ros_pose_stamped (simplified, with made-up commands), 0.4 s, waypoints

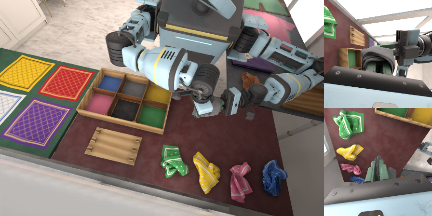R 455 80 278, -9 18 -98, -91 -42 0, 10. L 437 119 294, 45 -88 -18, -22 -30 93, 12. Base. Camera 785 -43 793, -51 -4 -86, -22 97 9
right_pose: {position: {x: 0.4555, y: 0.0796, z: 0.2777}, orientation: {x: -0.839, y: 0.535, z: 0.084, w: 0.051}}
right_gripper: {position: 0.0100}
left_pose: {position: {x: 0.4367, y: 0.1188, z: 0.2937}, orientation: {x: 0.766, y: 0.050, z: 0.253, w: 0.589}}
left_gripper: {position: 0.0115}
base: {forward: 0.0000, left: 0.0000, turn_left: 0.000}

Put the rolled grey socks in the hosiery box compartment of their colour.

right_pose: {position: {x: 0.4587, y: 0.0742, z: 0.2757}, orientation: {x: -0.840, y: 0.534, z: 0.081, w: 0.049}}
right_gripper: {position: 0.0077}
left_pose: {position: {x: 0.4362, y: 0.1184, z: 0.2943}, orientation: {x: 0.767, y: 0.047, z: 0.254, w: 0.587}}
left_gripper: {position: 0.0119}
base: {forward: -0.0006, left: -0.0003, turn_left: 0.000}
